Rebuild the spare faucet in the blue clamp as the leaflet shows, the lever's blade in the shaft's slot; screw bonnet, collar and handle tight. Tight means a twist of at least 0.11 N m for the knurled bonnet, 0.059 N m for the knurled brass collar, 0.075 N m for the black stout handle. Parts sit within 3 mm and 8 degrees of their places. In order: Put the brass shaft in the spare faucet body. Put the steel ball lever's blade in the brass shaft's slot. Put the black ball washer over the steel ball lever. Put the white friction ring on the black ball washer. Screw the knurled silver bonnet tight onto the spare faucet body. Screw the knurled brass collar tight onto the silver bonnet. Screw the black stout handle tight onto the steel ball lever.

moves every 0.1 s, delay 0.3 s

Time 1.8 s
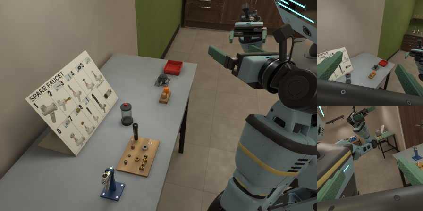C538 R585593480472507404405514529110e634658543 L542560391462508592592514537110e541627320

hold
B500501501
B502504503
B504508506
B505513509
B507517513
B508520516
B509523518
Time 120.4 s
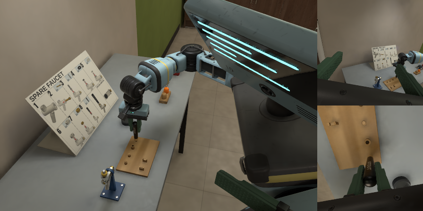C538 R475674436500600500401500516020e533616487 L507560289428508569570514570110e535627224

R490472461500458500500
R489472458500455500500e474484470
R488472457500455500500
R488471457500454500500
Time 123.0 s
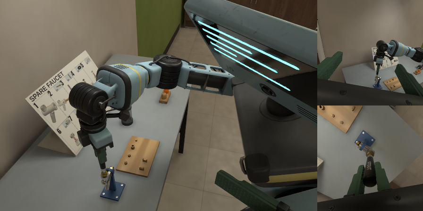C538 R457640369500600500561500421020e504599429 L507560289428508569570514570110e535627225

R500505500
R500503500
hold
hold
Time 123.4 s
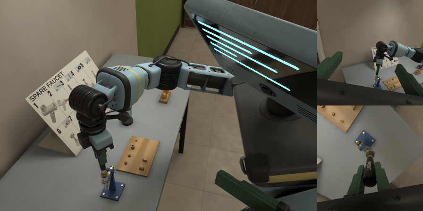C538 R457642369500600500563500422020e504600429 L507560289428508569570514570110e535627225

R500502501500522500500
R500502501500545500500
R500502501500554500500
R500502501500555500500
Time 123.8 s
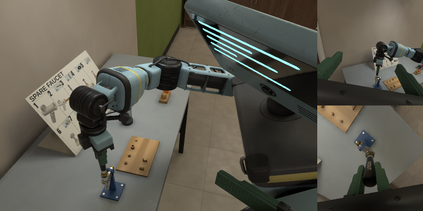C538 R457642369500600500560500420020e504600429 L508560289428508569570514570110e535627225

R500502501500555500500
R500502501500555500500e500494500
R500502501500555500500
R500502501500555500500
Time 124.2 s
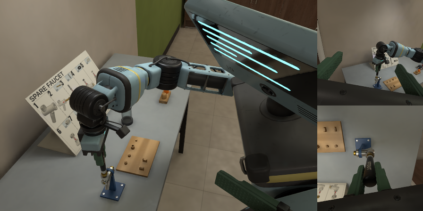C538 R457642369500600500486500401020e504600429 L507560289428508569570514570110e535627225

R500502500501555500500
R500502500500555500500
R500502500500554500500
R500502500500555500500
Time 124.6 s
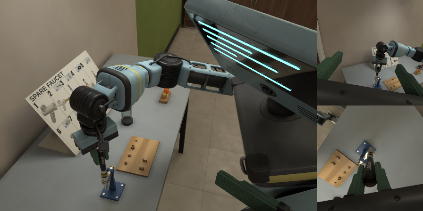C538 R457642369500600500419500442020e504598430 L508560289428508569570514570110e535627225

R500502500500555500500
R500502500500555500500
R500501500500555500500
R500501500500555500500
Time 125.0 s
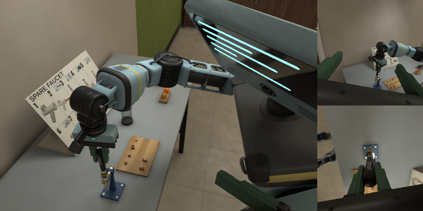C538 R457642369500600500402500519020e505597429 L508560289428508569570514570110e535627225

R500501499500554500500
R500501499500554500500
R500500499500554500500
R500500500500554500500
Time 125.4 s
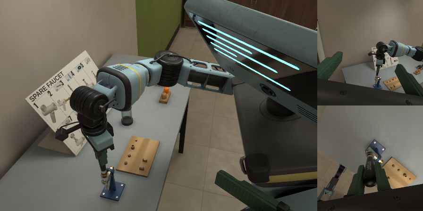C538 R457642369500600500446500584020e505596430 L508560289428508569570514570110e535627225

R499500500500554500500
R499499500500554500500
R499499500500555500500
R499499500500555500500
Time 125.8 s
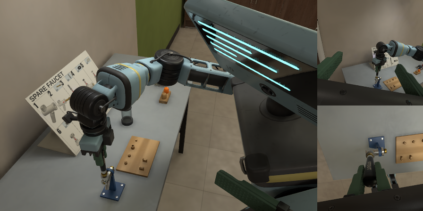C538 R457642369500600500523500597020e505595429 L507560289428508569570514570110e535627225

R499498500500554500500
R499498500500554500500
R499498500500555500500e501491497
R499497500500551500500
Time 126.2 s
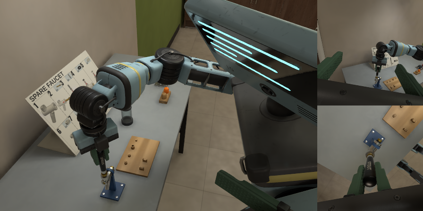C538 R457642369500600500586499551020e505594429 L508560289428508569570514570110e535627224

R499497500500532500500
hold
R500497500500502500500
hold
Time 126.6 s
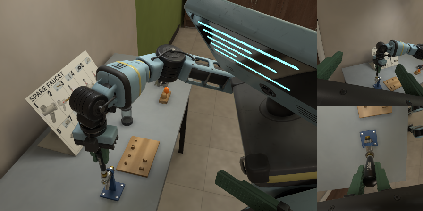C538 R457643369500600500598500478020e506591429 L508560289428508569570514570110e535627224

hold
R500497500500500500514
R500497500500500500508
R500499500
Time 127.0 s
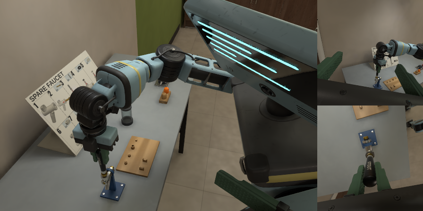C538 R457643369500600500596500474020e506591429 L507560289428508569570514570110e535627224

hold
R500501500500496500500
R500501500500477500500
R500501500500457500500
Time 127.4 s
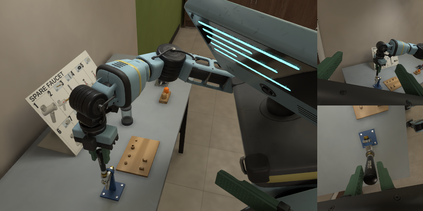C538 R457642369500600500596500474028e506591429 L508560289428508569570514570110e535627224

R500501500500447500500
R500500500500446500500
R500500501500446500500
R500500500500446500500
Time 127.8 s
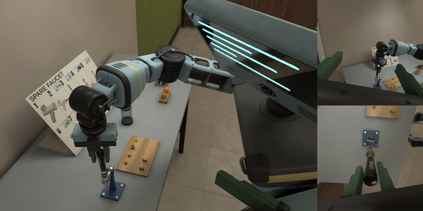C538 R457642369500600500599500516028e506592429 L507560289428508569570514570110e535627224

R500500500500446500500
R500500500500445500500
R500500500500446500500
R500501500500446500500
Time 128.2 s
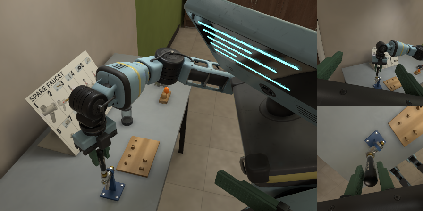C538 R457642369501600500557499582028e505594429 L507560289428508569570514570110e535627224

R500501500500446500500
R500500500500445500500
R500500500500445500500
R501501500500445500500
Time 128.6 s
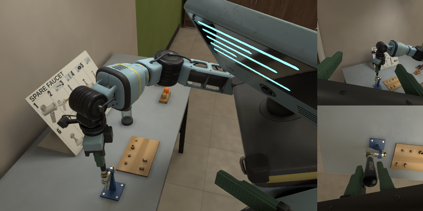C538 R457642369501600501480499598028e505596429 L507560289428508569570514570110e535627224

R501501500500446500500
R500500500500446500500
R500500500500446500500
R500500500500446499500
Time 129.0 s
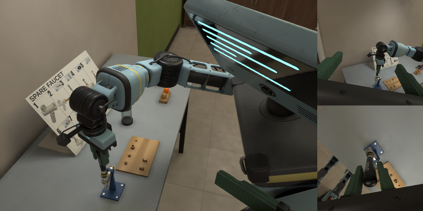C538 R457642369500600501415500553028e505597429 L507560289428508569570514570110e535627224

R500500500500446499500
R499500500499446500500
R500501500499446500500
R500501500500446500500
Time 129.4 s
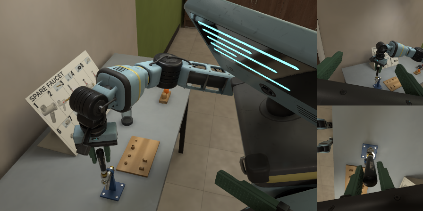C538 R457642369501600501403501475028e504598429 L507560289428508569570514570110e535627224

R500500500500445500500
R500500500500446500500
R500500500500446500500
R500500500500446500500
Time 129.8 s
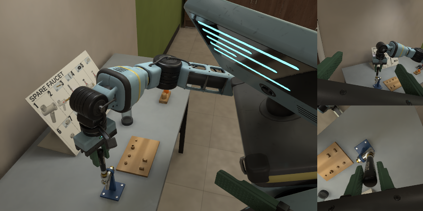C538 R457643369500600500451500413028e504599429 L507560289428508569570514570110e535627224

R500500500500446500500
R500501500500449500500
R500501500500468500500
hold
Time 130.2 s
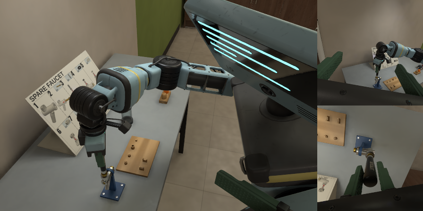C538 R457642369500600500529500404028e504600429 L507560289428508569570514570110e535627224

R500500500500498500500
R500500500500500500494
hold
R500500500500500500494
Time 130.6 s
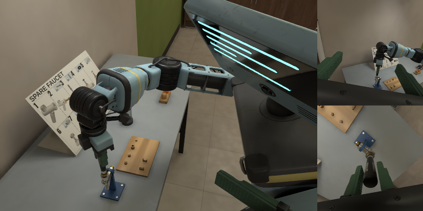C538 R457643369500600500563500422028e504601429 L507560289428508569570514570110e535627224

hold
R500500500500504500500
R500500500500523500500
R500500500500543500494
